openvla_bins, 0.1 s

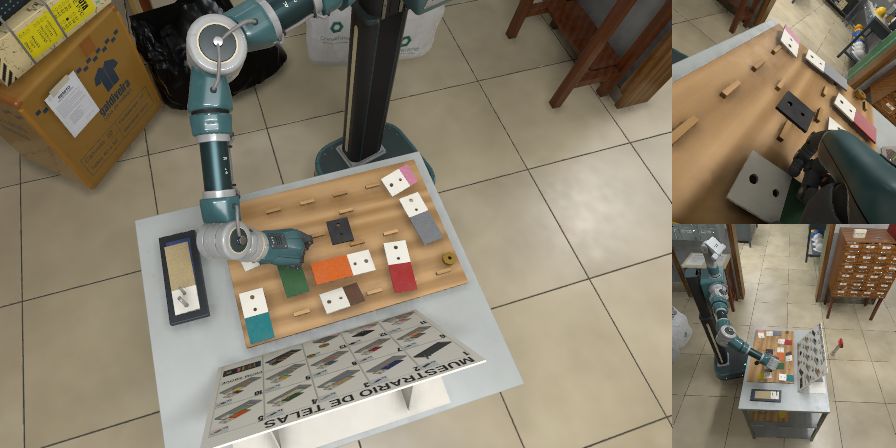R -110 69 993, -4 42 91, 95 -27 17, 28, tips 16 17 107, 16 77 108, 6 43 75, -10 40 66, -21 39 60. Base. Camera 946, 3 -43 -90

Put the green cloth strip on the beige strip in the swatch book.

128 128 128 128 128 128 34 127 125 128 128 128 128 128 128 128 128 128 128 128 128 128 128 128 128
